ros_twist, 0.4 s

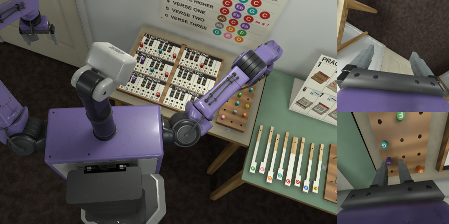R 427 -659 75, 0 0 -100, 41 91 0, 29. L 520 270 254, 0 0 -100, 0 100 0, 94. Base. Camera -269 -92 1290, 40 -11 -91, -8 -99 8

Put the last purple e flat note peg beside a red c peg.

right_twist: {linear: {x: -0.007, y: -0.012, z: -0.013}, angular: {x: 0.00, y: 0.00, z: 0.00}}
right_gripper: {position: 0.029}
left_twist: {linear: {x: 0.000, y: 0.000, z: 0.000}, angular: {x: 0.00, y: 0.00, z: 0.00}}
left_gripper: {position: 0.094}
cmd_vel: {linear: {x: 0.000, y: 0.000}, angular: {z: 0.000}}
